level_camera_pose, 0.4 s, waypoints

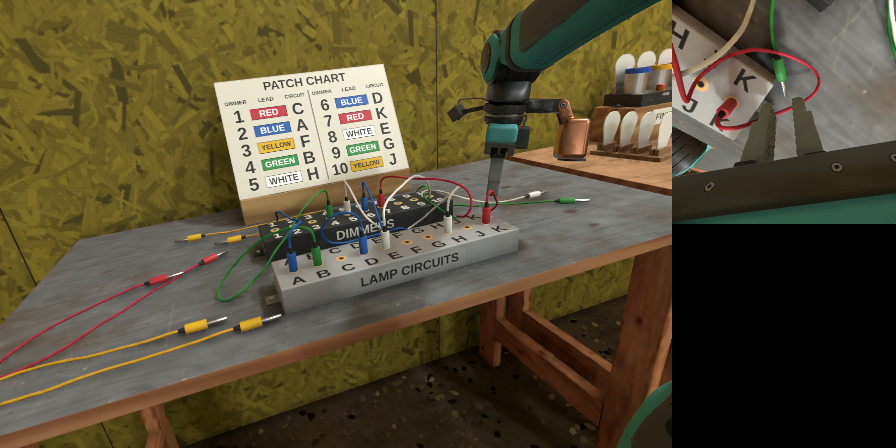R 274 221 669, -8 100 3, 40 0 92, 18. Camera 312, -4 36 93, 99 11 0
R569555417492600503540500592018

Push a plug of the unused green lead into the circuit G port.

R577555414482598508541500591013
